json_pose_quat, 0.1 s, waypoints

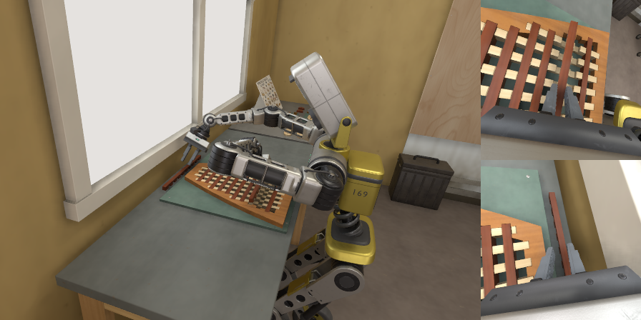R 646 -89 71, 29 50 -82, 94 2 34, 25. L 301 -118 67, -21 -53 -82, -97 0 24, 15. Base. Camera 73 1024 670, 25 -87 -42, -95 -31 8
{"right": {"position": [0.646, -0.089, 0.071], "rotation": [0.064, -0.635, -0.710, -0.297], "gripper": 0.025}, "left": {"position": [0.301, -0.118, 0.067], "rotation": [0.278, 0.697, -0.651, 0.112], "gripper": 0.015}, "base": [0.000, 0.000, 0.000]}

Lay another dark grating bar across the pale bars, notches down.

{"right": {"rotation": [0.066, -0.638, -0.708, -0.296]}, "left": {"position": [0.302, -0.118, 0.067], "rotation": [0.277, 0.695, -0.655, 0.111], "gripper": 0.000}, "base": [-0.001, 0.000, 0.000]}
